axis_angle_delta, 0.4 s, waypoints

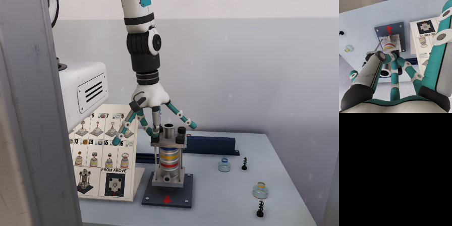R 341 -165 221, 6 -6 -100, 90 43 3, 4, tips 0 -8 145, 113 -37 129, 7 9 146, -8 7 146, -109 -35 133. Base. Camera -326 -287 520, 94 11 -34, 11 -99 -1

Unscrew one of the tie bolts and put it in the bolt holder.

position: -0.1 -0.1 -1.0; rotation: -0.05 0.07 1.00 49.4; gripper: 0.7; thumb: 0.0 -0.6 0.4; index: 0.0 0.0 0.0; middle: -0.1 -0.2 0.0; ring: 0.4 0.4 0.1; little: -0.4 -0.1 -0.4
base: 0.0 0.0 0.0
